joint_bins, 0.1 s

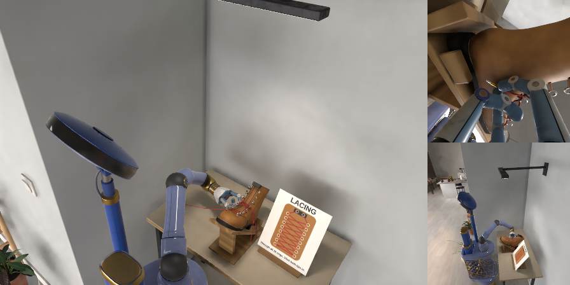R joints -43 57 -25 79 -46 99 132, 517 11 941, -13 -99 -11, 0 -11 99, 13, tips 0 27 98, 8 3 133, -8 2 133. Torso joints 440. Base. Camera -517 -618 2174, 65 50 -57, 62 -78 2

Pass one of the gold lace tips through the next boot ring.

128 128 128 127 128 129 127 0 128 128 128 128 128 128 128 128 128 128 128 128 128
